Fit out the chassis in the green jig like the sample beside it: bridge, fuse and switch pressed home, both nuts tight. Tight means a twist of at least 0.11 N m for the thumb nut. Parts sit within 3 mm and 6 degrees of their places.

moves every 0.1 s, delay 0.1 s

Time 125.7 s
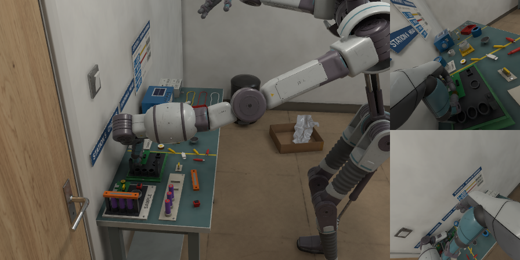C532 R519610648448552432437530571119t521486652i530630654m506630655e570620768 L443743585500600499502499400003t524459633i527427636m509445579e547669566

L500501498500470501500t500503500i500497500
L500499500501462501500t500506500i499492500m500500503e542557486
L500500500501455501500t500506500i498491499m500500507e545560501
L501501500501450502500t500503500m500500507
L501499498500448502500i500499500m500500508e541547512
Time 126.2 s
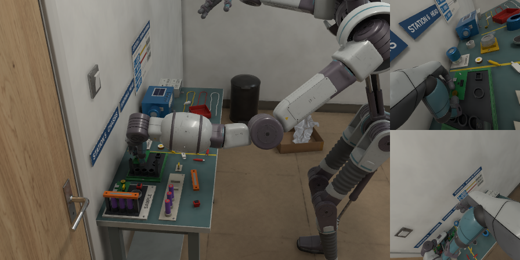C532 R519610648448552432437530571119t521486652i530630654m506630655e570621768 L443743585501600498546498411010t524464633i527421636m509445581e564694560

L501499499500448502500m500500506
L501499500500448502500m500500505
L501501500500450501500i500501500e519523523
L501502500499454501500e511514517
L500503500499467501500t500497500i500503500e505506508
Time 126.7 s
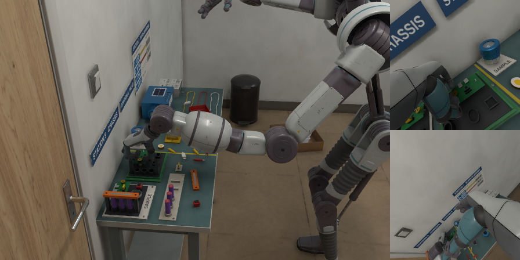C532 R520610648448552432437530571119t521486652i530630654m506630655e570621768 L444743584501600500599499489013t524465633i526418635m509446592e579712568

L500502501499483501500t500496500i500505500
Li500505500
L501501500499500500500t500497500i501505500
Li501505500
Lt500498500i501505500
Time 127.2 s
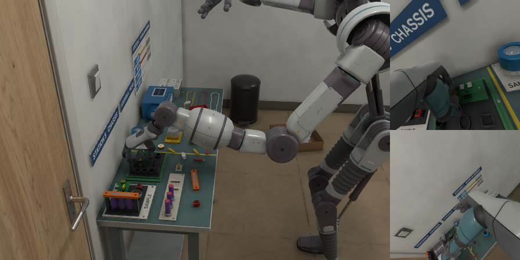C532 R519610648448552432437530571119t521486652i530630654m506630655e570621767 L444744584500600499598500519007t524462633i526424635m509446593e580713571

L499500501500502500500t500497500i500505500
L499500500500505500500t500497499i500504498m500500499
L500501500500510500500t501492496i501508495m500501496
L500501500500516500500t502487493i503512492
L500501500500522500500i502511493m500500496
